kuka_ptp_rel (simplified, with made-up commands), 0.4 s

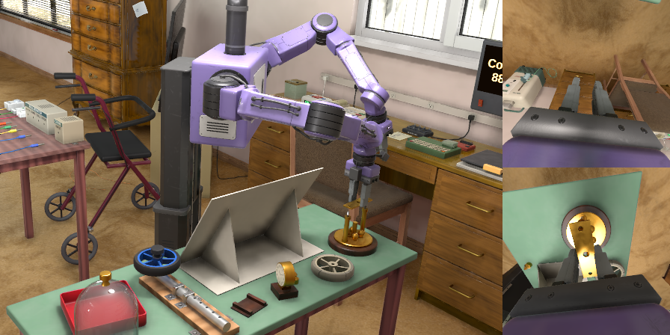R joints 90 21 70 94 65 83 -6, 470 -32 155, 0 0 -100, 83 -56 0, 32. L joints 125 35 38 106 73 71 -88, 528 244 231, 20 23 -95, -76 64 0, 26. Torso joints 832. Base. Camera 408 -1773 884, -15 92 -35, 98 18 6

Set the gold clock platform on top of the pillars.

R: PTP_REL {A1 -1.63, A2 -0.63, A3 -0.66, A4 -1.08, A5 -0.79, A6 -1.44, A7 0.88}
R: GRIP(0.3)
L: PTP_REL {A1 0.01, A2 0.08, A3 -0.04, A4 0.01, A5 -0.01, A6 -0.05, A7 -0.03}
